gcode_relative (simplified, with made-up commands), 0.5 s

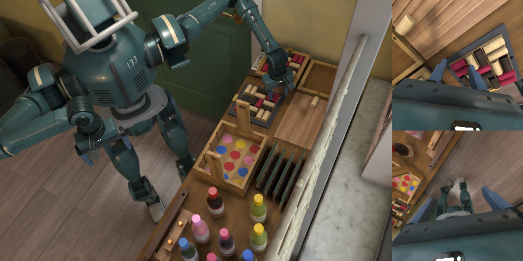R 333 -115 352, 0 0 -100, 0 -100 0, 110. L 205 558 65, 2 7 -100, -20 -98 -7, 51. Base. Camera 968 6 1221, -55 13 -82, 42 90 -13

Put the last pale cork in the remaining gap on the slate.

T2 G91 G1 X38.7 Y64.1 Z-0.2 A-1.6 B0.2 C21.3 S51.1
